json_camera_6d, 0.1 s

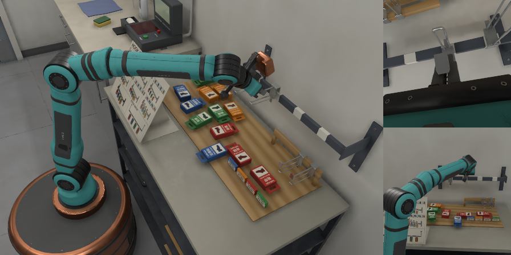R 255 -133 1163, 66 22 72, -48 -61 63, 4. Base. Camera 1031, 3 -73 -69
{"arm": {"position": [0.255, -0.133, 1.163], "rotation": [-0.584, 0.756, 0.295, -0.479, -0.614, 0.627], "gripper": 0.004}, "base": [0.000, 0.000, 0.000]}

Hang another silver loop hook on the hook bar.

{"arm": {"position": [0.262, -0.135, 1.166], "rotation": [-0.582, 0.757, 0.297, -0.479, -0.614, 0.627], "gripper": 0.000}, "base": [0.000, 0.000, 0.000]}
